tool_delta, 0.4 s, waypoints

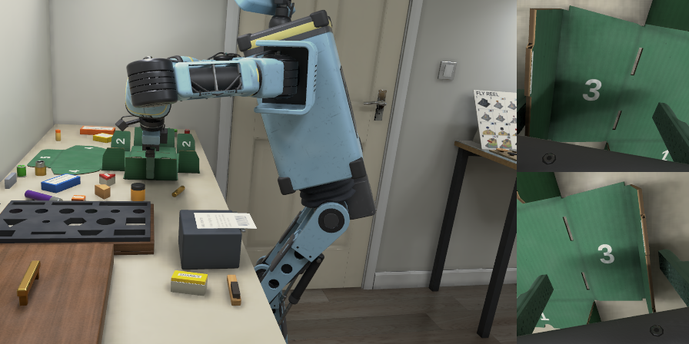R -344 372 1650, 5 97 -24, -18 25 95, 110. L -286 397 1340, -5 97 24, -18 -24 95, 110. Base. Camera 434, 2 28 96, 100 -9 0

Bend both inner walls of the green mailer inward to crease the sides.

R500496537 L500499510500500500500 B500500500
